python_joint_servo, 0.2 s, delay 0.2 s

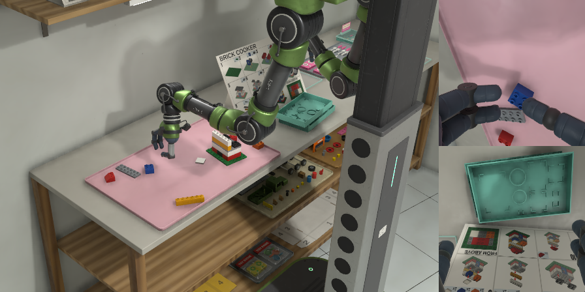R joints 16 6 115 -38 -102 -126, 463 -400 997, 0 0 -100, -9 100 0, 126, tips 0 -75 146, 12 74 147, -12 74 147. L joints 6 12 85 -17 -111 -22, 561 302 854, 39 8 -92, -89 28 -36, 20, tips 0 19 130, 12 -18 131, -12 -18 131. Torso joints 701. Base. Camera -833 1528 2034, 57 -63 -53, -74 -68 1
right.servo_j([0.280, 0.110, 2.011, -0.662, -1.773, -2.194])
right.gripper.move(0.126)
right.move_thumb(0.000, -0.075, 0.146)
right.move_index(0.012, 0.074, 0.147)
right.move_middle(-0.012, 0.074, 0.147)
left.servo_j([0.097, 0.202, 1.484, -0.289, -1.930, -0.376])
left.gripper.move(0.020)
left.move_thumb(0.000, 0.019, 0.130)
left.move_index(0.012, -0.018, 0.131)
left.move_middle(-0.012, -0.018, 0.131)
torso.move(0.701)
base.move(0.000, 0.000, 0.000)

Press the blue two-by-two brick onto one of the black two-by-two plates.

right.servo_j([0.281, 0.108, 2.014, -0.661, -1.774, -2.196])
left.servo_j([0.136, 0.543, 0.874, -0.488, -1.922, -0.768])
left.gripper.move(0.019)
